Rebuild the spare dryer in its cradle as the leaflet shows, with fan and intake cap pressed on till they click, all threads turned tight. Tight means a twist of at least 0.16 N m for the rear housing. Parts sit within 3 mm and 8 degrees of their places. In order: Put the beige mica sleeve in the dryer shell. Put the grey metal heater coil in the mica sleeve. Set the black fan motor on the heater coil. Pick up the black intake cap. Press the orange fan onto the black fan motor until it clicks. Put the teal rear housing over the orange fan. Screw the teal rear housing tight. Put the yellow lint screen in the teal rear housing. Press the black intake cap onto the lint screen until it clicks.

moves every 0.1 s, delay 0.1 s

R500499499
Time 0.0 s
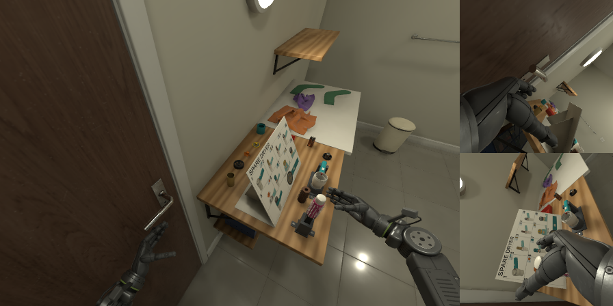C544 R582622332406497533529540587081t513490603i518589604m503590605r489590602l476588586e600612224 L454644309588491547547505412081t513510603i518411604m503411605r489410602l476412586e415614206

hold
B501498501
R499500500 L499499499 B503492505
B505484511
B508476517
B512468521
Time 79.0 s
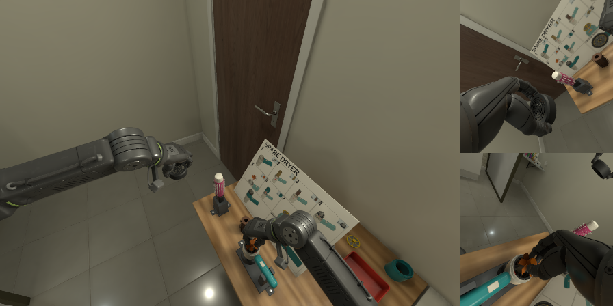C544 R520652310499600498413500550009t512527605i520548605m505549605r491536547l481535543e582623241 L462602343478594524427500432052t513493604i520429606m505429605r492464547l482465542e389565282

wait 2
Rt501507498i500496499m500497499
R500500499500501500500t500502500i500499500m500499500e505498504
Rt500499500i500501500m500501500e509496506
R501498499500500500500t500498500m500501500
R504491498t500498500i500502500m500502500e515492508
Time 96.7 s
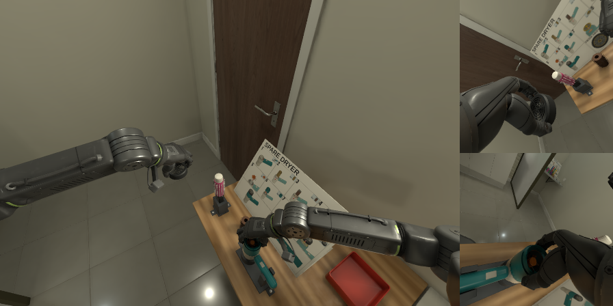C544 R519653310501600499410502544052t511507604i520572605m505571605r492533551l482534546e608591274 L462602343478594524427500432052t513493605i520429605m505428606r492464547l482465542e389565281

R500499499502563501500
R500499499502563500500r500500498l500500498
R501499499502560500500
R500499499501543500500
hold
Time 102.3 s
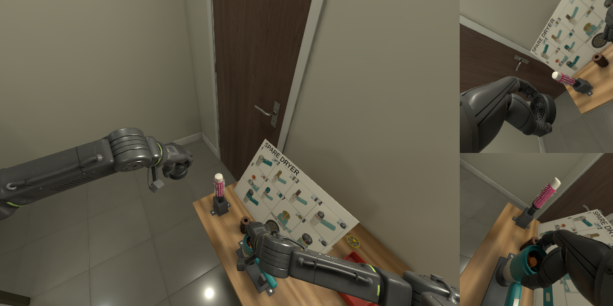C544 R520653310500600500482500598052t512507604i520571605m505571605r491534548l482534543e597609264 L462602343478594524427500432052t513493605i520429605m505428606r492464547l482465542e389565281

R500499499500499500500t501506500i500497500m500497500r500501500
R500499499500498500500t500499500i500501500m500501500r500499500l500499500e502496504
R500499499500496500500t500499500i500501500m500501500r500499500l500499500e504495505
R501500499500491500500t500499500i500502500m500502500
R501500499500474500500t500498500i500502500m500502500
R500500499500456500500t500495500i500506500m500506500r500500501l501500501
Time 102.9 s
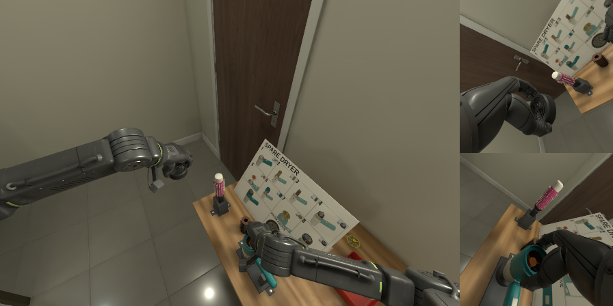C544 R519653310501600500469500595057t513504604i520574605m505573605r491534548l482534543e600606266 L462602343478594524427500432052t513493605i520429605m505428606r492464547l482465542e389565281

R501500499499443500500t500496500i500505500r500500503l501499503
R501499499499438501500r500500506
R501498499499437501500m500501500l500499505
R501498500499438502500
R501497501499438502500t500501500r500500502
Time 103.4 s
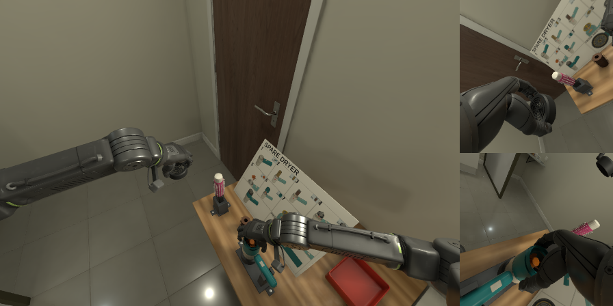C544 R519653309502600500406502535066t513500605i520578605m505578605r492534553l482532548e607588277 L462602343477594524427500432052t513493605i520429605m505428606r492464547l482465542e389565281

R501497502499438502500r500500502
R500497502499438501500l500500501
R499498500499437501500
R498498499499437501500e462500531
R498498498499440501500
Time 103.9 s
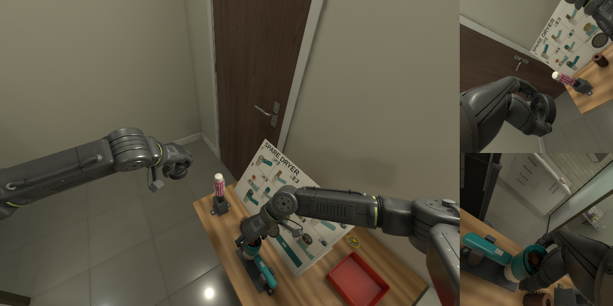C544 R520653310501600501411502454065t513501605i520578605m505578605r492534555l482532550e600582289 L462602343477594524427500432052t513493605i520429605m505428606r492464547l482465542e389565281

R499497499499457501500
hold
hold
hold
R501500498
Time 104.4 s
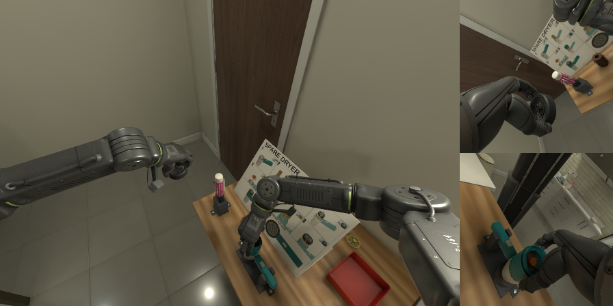C544 R520652310500600500442500419065t513501605i520578605m505578605r492534555l482532550e590582296 L462602343478594524427500432052t513493605i520429605m505428606r492464547l482465542e389565281

hold
hold
R500500499500501500500t500505500i499495500m500495500
R500500499500502500500
R501499499500503500500t500505500i500495500m500495500
R501499499500504500500t500505500i500495500m500495500
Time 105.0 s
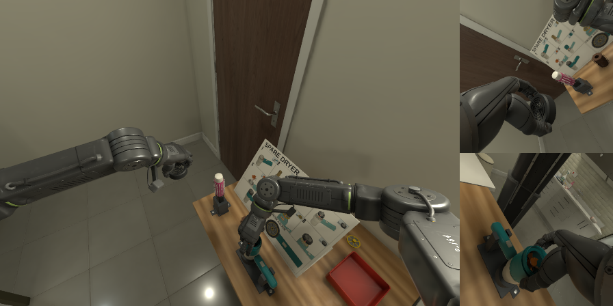C544 R519653310500600500441500419057t513504604i520574605m505574605r492534555l482532550e590582296 L462602343478594524427500432052t513493605i520429605m505428606r492464547l482465542e389565281

R501499499500506500500t499500500i500495500m500495500
R500499499500511500500i500499500m501500500
R500500499500527500500t501509500i500497500m500497499r500500499
R500500499501544500500t502519499i499494500m500494499r500500497l501501498e528496482
R501500499501556500500t503525497i499491499m500490498
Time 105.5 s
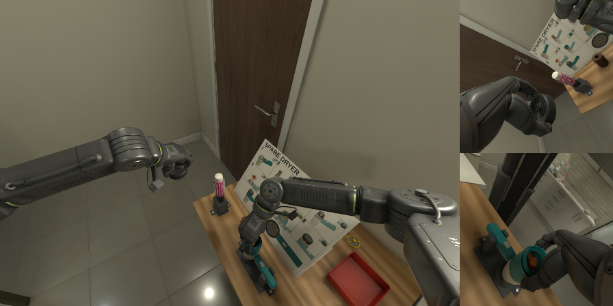C544 R520653310501600500425500434054t512505604i520572605m505572605r492534555l482532550e596582292 L462602343478594524427500432052t513493605i520429605m505428606r492464547l482465542e389565281

R501499498501561500500t503523497i499490499
R501500497500562501500t503523497i499488499m500489498r500500498l501500498
R500500497500562502500t503522497r500500498
R499500497500561502500m500488498r500500498l500500498
R499499497501562501500r500500498l500500498
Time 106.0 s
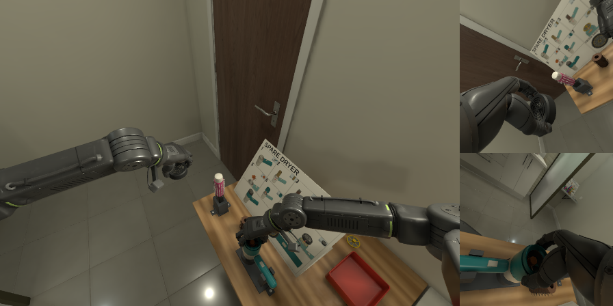C544 R520653310502600499402502518052t512507604i521572605m505571605r492534551l483533546e607584281 L462602343478594524427500432052t513493605i520429605m505428606r492464547l482465542e389565281

R500499499502563501500
R500500500502564501500r500500498l500500498
R500500500502564500500
R500499499502560500500
R500499499501543500500r500501499l500501499e473530490
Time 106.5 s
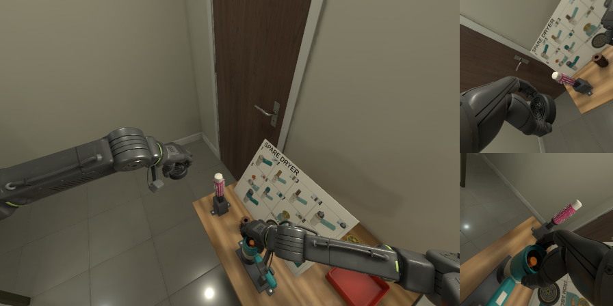C544 R519653310500600499456501590052t512507605i521572605m505571605r492534549l482533544e601603268 L462602343478594524427500432052t513493605i520429605m505428606r492464547l482465542e389565282

hold
hold
R500499499501502499500
Rt503522497i498488499r500501499l500501499
hold
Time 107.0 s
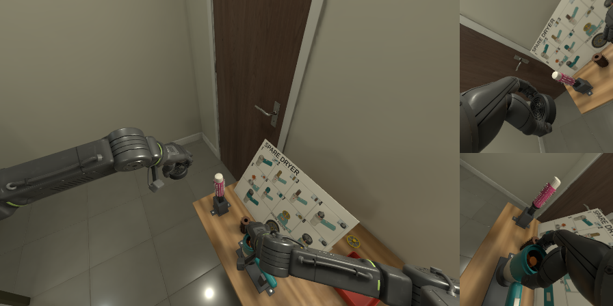C544 R520653310500600500483500598052t513507605i521572605m505571605r492535548l482534543e597607266 L462602343478594524427500432052t513493605i520429605m505428606r492464547l482465542e389565281

hold
R500499499500499500500t502517498i499491500m500492499
R500499499500497500500t500506500i500497500m500497500
R500499499500495500500t500499500i500501500m500501500
R500500499500490500500i500501500m500501500
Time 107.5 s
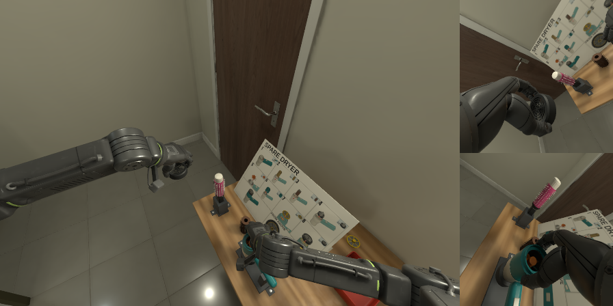C544 R519653310500600500481500598053t513506605i520572605m505572605r492536547l482535542e598607267 L462602343478594524427500432052t513493605i520429605m505428606r492464547l482465542e389565281

R501500499500474500500t500499500i500502500m500502500
R501500498500456500500t499498500i500502500m500502500
R501500498500443500500t499495500i500505500m500506500r500500501l500500501e528457519
R501499499499438501500l500499503
R501498499499437501500t500497500r500499505l501498505
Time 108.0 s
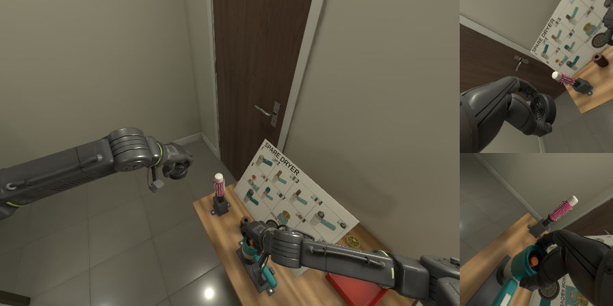C544 R519653310502600500440501580060t513503605i520576605m505575605r492536547l482535542e605598270 L462602343478594524427500432052t513493605i520429605m505428606r492464547l482465542e389565282

R502498500499438501500m500501500r500499504l500499503
R501498501499438501500l501498503
R501498503499438501500m500499500r500498503l501499502
R500497502499438501500r500499503l501499502
R499497500499437502500
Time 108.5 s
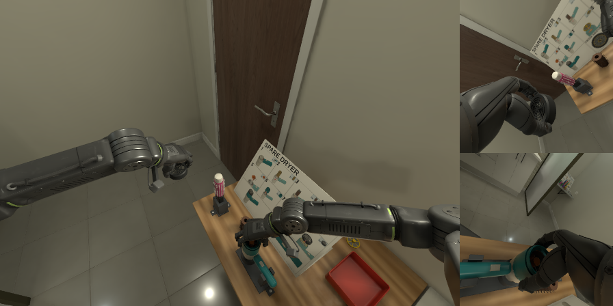C544 R520654310502600501400502499066t513500605i520578605m505579605r492534552l482532548e605579286 L462602343477594524427500432052t513493605i520429605m505428606r492464547l482465542e389565281

R499497498498436502500l500500501
R499497498498440501500r500500501l500500501
R499498498499457500500
R499498499
hold
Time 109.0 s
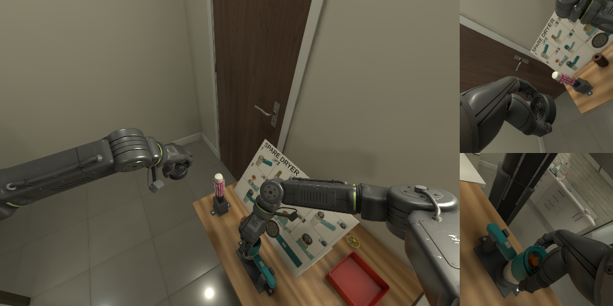C544 R520653310500600500440500420066t513500605i520578605m505578605r492533555l482532550e590580297 L462602343478594524427500432052t513493605i520429605m505428606r492464547l482465542e389565281

hold
hold
hold
hold
R500500499500501500500t500505500i500494500m500495500
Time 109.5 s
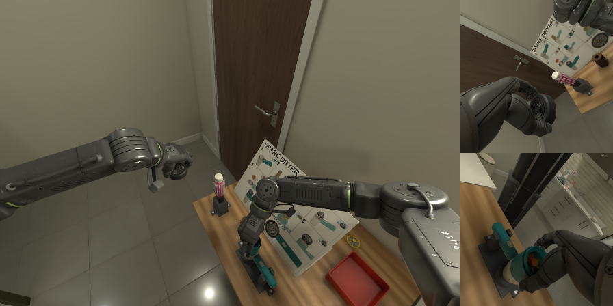C544 R519653310500600500442501419066t513500605i520578605m505578605r492533555l482532550e589580297 L462602343478594524427500432052t513493605i520429605m505428606r492464547l482465542e389565281

R500500499500502500500
R501500499500503500500i500494500m500495500
R501499499500504500500t500504500i500494500m500495500
R501499499500506500500t500504500i500494500m500495500
R500499499500511500500t500501500i499499500m501500500
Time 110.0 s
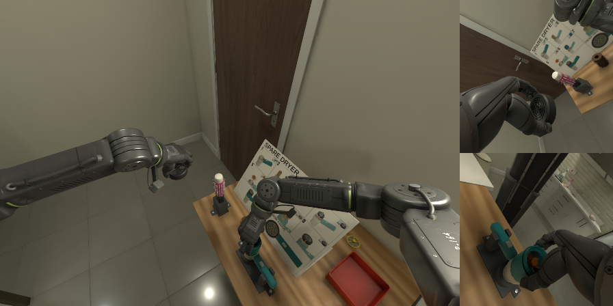C544 R519653310501600500439500421055t513504605i520571605m505572605r492533555l482532550e590580297 L462602343478594524427500432052t513493605i520429605m505428606r492464547l482465542e389565281

R500500499500527500500t500509500i499497500m500497499l500501500e518497490
R501500499500544500500t501518499i499493500m500493499r500500498l500501498
R501500499501556501500t502523497i499490499m499490498
R502500498501561501500t502522498r500500497
R501500498501561501500t502522497i499487499m500488498l501500498
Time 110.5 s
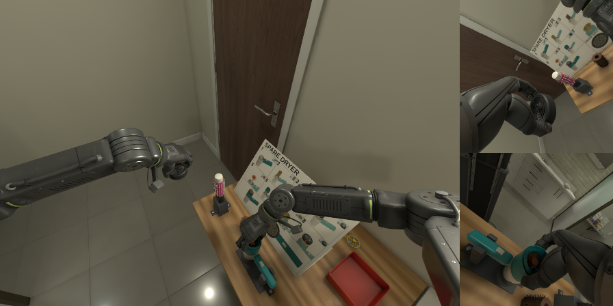C544 R520653310502600501404502472052t513507604i520571605m505572605r492533553l482533548e601579290 L462602343478594524427500432052t513493605i520429605m505428606r492464547l482465542e389565281

R500500497500560501500r500500498
R499500497500559502500r500500498l500500498
R499500498501561502500r500500498l500500498
R500499500502562501500
R501499500502563500500r500500498l500500498e488547469
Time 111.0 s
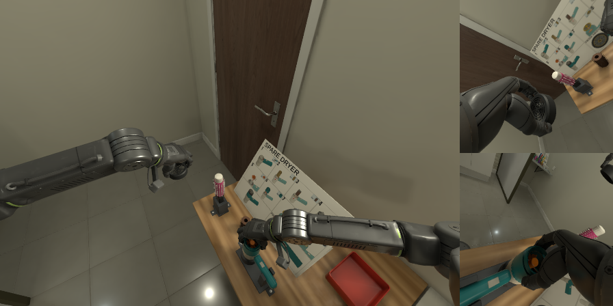C544 R519653309501600499419501558052t512507604i521570605m506572605r492533550l482533545e607590275 L462602343478594524427500432052t513493605i520429605m505428606r492464547l482465542e389565281

R501499500502564500500
R500499500502562500500
R500499499502545500500t504522497m499488498r499501499l500501499
Re484516497
R501499499501509499500
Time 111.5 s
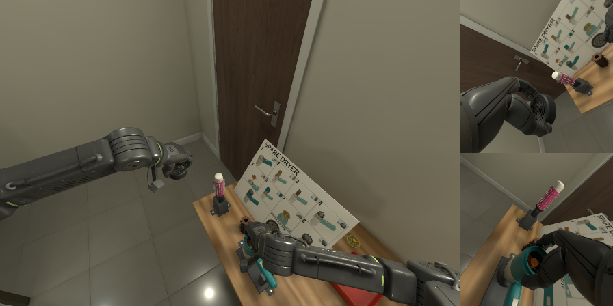C544 R519653310500600500480500598052t513506604i521570605m505571605r492534548l482534543e599606268 L462602343478594524427500432052t513493605i520429605m505428606r492464547l482465542e389565281

hold
Rt501523497m500489498r500501499l500501499
hold
Rt501518498i499490499m500491499
R500499499500499500500t500507500i500496500m500497500l500500501
R500499499500497500500t500499500i500501500m500501500r500499501l500499501
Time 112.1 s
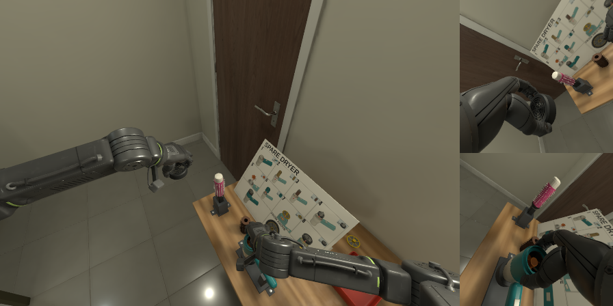C544 R520653310500600500483500598052t514506604i521570605m505571605r492535547l482535542e598606268 L462602343478594524427500432052t513493605i520429605m505428606r492464547l482465542e389565281

R500499499500495500500t500499500i500501500
R501499499500492500500t500499500i500502500m500502500
R501500499499476500500t500498500i500502500m500502500
R501500499499458500500t500495500i500506500m500505500r500500501
R501500499500444500500t499496500r500500503l501499503e527458518
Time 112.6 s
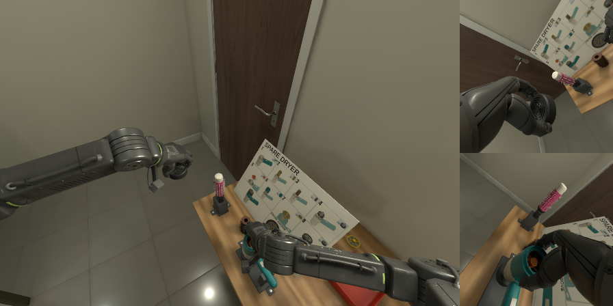C544 R519653310501600500464501593058t514503605i521573605m505574605r492534548l481534543e600603269 L462602343478594524427500432052t513493605i520429605m505428606r492464547l482465542e389565282

R501499499500438501500t499498500r500499503
R501499499499437501500i499501500r500501504
R501498500499437502500r500501503l501499502
R501497501499439502500r500501503l500499502
R502497503500440501500r500500502l500499502
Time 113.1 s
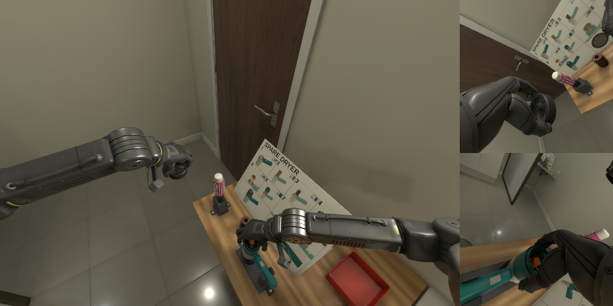C544 R519654309502600500402502519065t513500605i520578605m505578605r492534553l482533547e606580284 L462602343477594524427500432052t513493605i520429605m505428606r492464547l482465542e389565281

R501497503500440501500r500500502
R499497500499438501500l500500501 Lt502480498i499509500m500511498
R498497499498437502500r500500501
R498498498498438501500l500500501
R498498498498454501500
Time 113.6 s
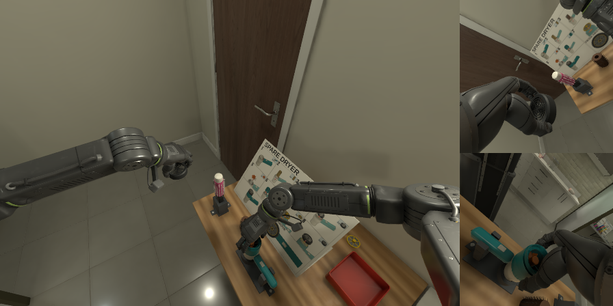C544 R520653310500600501425501434065t513500605i520578605m505578605r492534555l482532549e594578296 L462602343477594524427500432052t513493605i520429605m505429606r492464547l482465542e389565281

R499498498499474500500l500501501
hold
hold
hold
hold
